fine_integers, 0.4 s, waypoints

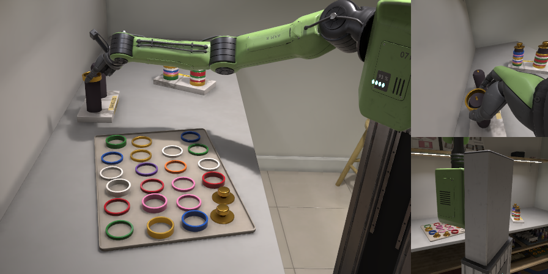R 414 -815 942, 44 -52 -73, -77 -64 0, 37, tips 15 10 125, 15 81 126, 6 44 68, -10 42 61. Base. Camera 972 447 1450, -56 -69 -47, -79 61 5
41389,-81466,94229,24122,-11366,9501,3705,1481,1023,12473,1467,8068,12550,612,4388,6831,-981,4161,6061,0,0,0

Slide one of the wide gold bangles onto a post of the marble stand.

41363,-81453,89737,24279,-11210,9464,2206,1680,1523,12473,1506,7575,12533,614,4387,6840,-979,4159,6069,-1,0,5
